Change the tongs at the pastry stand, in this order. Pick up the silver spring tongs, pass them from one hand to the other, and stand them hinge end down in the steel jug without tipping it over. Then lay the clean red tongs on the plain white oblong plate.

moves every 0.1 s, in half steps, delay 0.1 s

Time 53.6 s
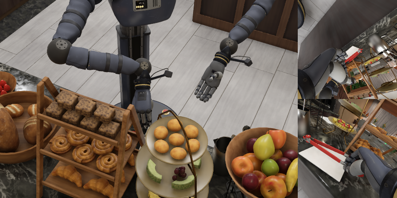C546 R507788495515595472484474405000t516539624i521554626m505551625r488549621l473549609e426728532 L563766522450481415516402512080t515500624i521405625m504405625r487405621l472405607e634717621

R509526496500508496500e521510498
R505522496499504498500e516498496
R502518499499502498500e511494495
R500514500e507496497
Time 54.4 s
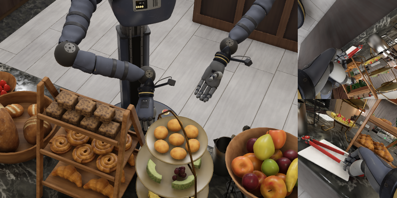C546 R509796494517594471477475406000t516538624i524553625m504550624r488549620l473549609e431730531 L563766522450481415516402512080t515500624i521405625m504405625r487405621l472405607e634717621

hold
hold
R500500500t496522490i499485494
R498500501
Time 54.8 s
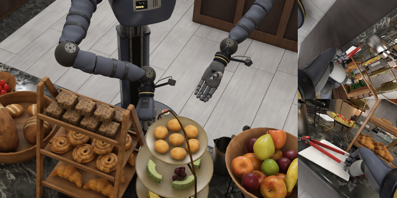C546 R510796494517594471477475406000t514539623i520553625m504551624r488549620l473549609e431730531 L563766522450481415516402512080t515500624i521405625m504405625r487405621l472405607e634717621

hold
hold
Rt497516493i499489495m500497498r500497498
Rt499505499i500497499m500499500r500499500
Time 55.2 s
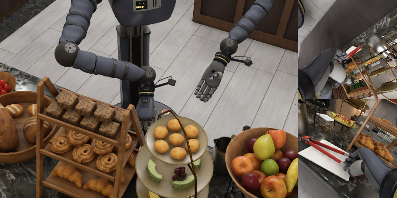C546 R510796494517594471477475406000t514538624i521553626m504551624r488549621l473549609e431730531 L563766522450481415516402512080t515500624i521405625m504405625r487405621l472405607e634717621

Rt500499500i500501500m500501500r500501500l500501500
Rt500498500i500502500m500502500r500502500l500503500
Rt499497500i500503500m500503500r500504500l500504500
Rt499496500i500505500m500505500r500505500l499505500
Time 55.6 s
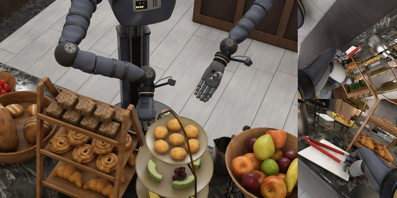C546 R509796494517594471477475406003t515536624i521556626m504553625r488551621l473551609e431730531 L563766522450481415516402512080t515500624i521405625m504405625r487405621l472405607e634717621

Rt500490500i500511499m500512500r500513500l499515501
Rm500511500r500512501l500511501
Rt501491501i500506500m500508501r500509501l500509500
Rt501493501r500504501l500506500
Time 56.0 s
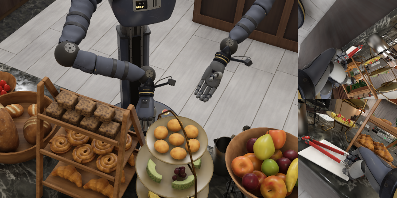C546 R509796494517594471477475406021t514529624i521566625m504564625r488564621l473564610e431730531 L563766522450481415516402512080t515500624i521405625m504405625r487405621l472405607e634717621

hold
R500498500
R498492501t500495501
R498478501
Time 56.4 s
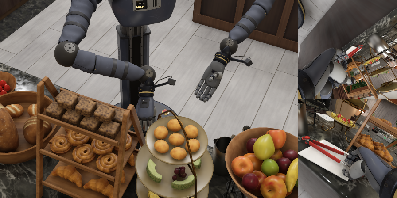C546 R509796494517594471477475406027t515525624i521567626m504566625r488566622l472569609e431729531 L563766522450481415516402512080t515500624i521405625m504405625r487405621l472405607e634717621

R500464500t500502500
R498452505502500499500t500504500
R493444514504500498500
R489436524506500498500
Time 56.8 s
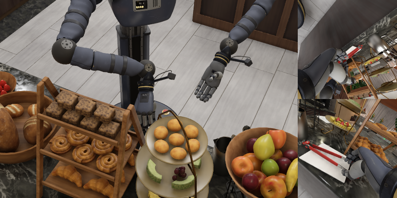C546 R508786496518594472476476406026t515526625i521567626m504566625r488566622l472569609e428724530 L563766522450481415516402512080t515500624i521405625m504405625r487405621l472405607e634717621

R483434538507500497500t500501500
R477430549512500497500
R472428557514500496500
R471428560514500496500
